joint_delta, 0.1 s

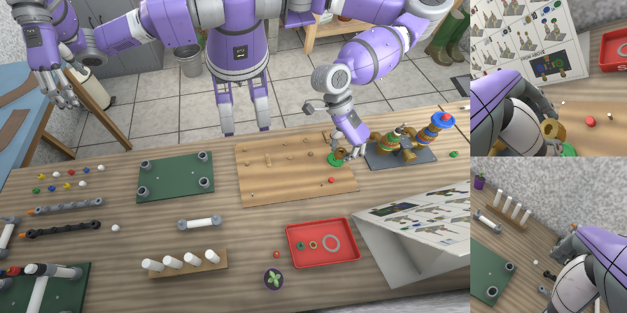R joints 5 70 77 124 91 -111 15, 295 -437 317, 0 0 -100, 100 0 0, 96, tips 15 -12 123, 21 106 124, 4 106 125, -13 107 122. L joints 112 55 -99 125 47 -94 110, 478 222 92, 0 -1 -100, -79 -61 0, 24, tips 15 -27 124, 24 -65 126, 6 -67 125, -10 -41 57. Torso joints 441. Base. Camera 791 -78 663, -53 -1 -85, 14 99 -9

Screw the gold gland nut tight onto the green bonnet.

R499498498501498501499500 L535489533433627342678485t501485496i499508498m500508497r500500500 T501 B500500500
